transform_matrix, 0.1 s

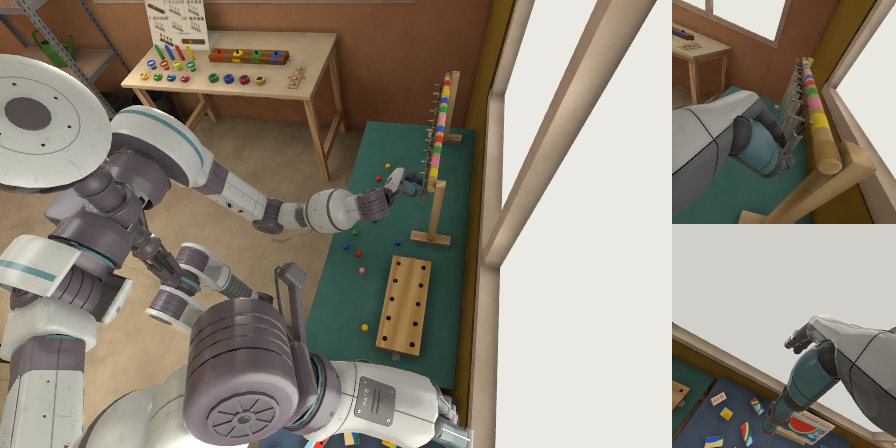R 710 -264 745, 0 0 -100, 100 0 0, 119, tips 21 -14 152, 30 130 154, 6 130 155. L 683 473 260, 73 31 -61, 39 -92 -1, 2, tips 22 -42 153, 25 -73 155, 9 -56 78. Base. Camera 717 -313 1253, -24 50 -83, 96 26 -13
right matrix: -0.001 1.000 0.003 0.710 1.000 0.001 0.000 -0.264 0.000 0.003 -1.000 0.745; gripper: 0.119; thumb: 0.021 -0.014 0.152; index: 0.030 0.130 0.154; middle: 0.006 0.130 0.155
left matrix: 0.565 0.386 0.729 0.683 0.230 -0.923 0.309 0.473 0.792 -0.007 -0.610 0.260; gripper: 0.002; thumb: 0.022 -0.042 0.153; index: 0.025 -0.073 0.155; middle: 0.009 -0.056 0.078
base: 0.000 0.000 0.000

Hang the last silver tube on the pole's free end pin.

left matrix: 0.565 0.386 0.729 0.683 0.231 -0.923 0.309 0.473 0.792 -0.007 -0.610 0.259; thumb: 0.022 -0.041 0.153; index: 0.025 -0.074 0.155
